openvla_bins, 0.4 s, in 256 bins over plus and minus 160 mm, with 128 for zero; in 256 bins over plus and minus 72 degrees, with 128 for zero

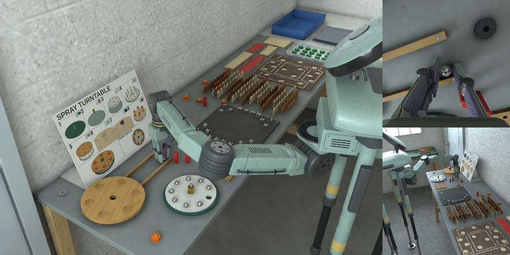R -111 107 1560, 1 83 56, 80 -35 49, 25. Base. Camera 992, -1 -83 -56

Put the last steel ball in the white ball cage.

128 129 128 128 127 127 0 128 128 128
